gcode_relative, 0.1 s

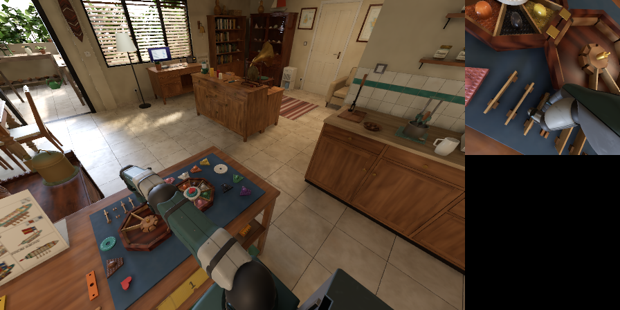R 800 39 877, 69 -11 -71, -69 17 -70, 0, tips 38 49 119, 21 46 120, 5 40 64. Base. Camera 2 113 1650, 57 -55 -61, -70 -72 0

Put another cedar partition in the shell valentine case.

G91 G1 X0.2 Y0.3 Z1.7
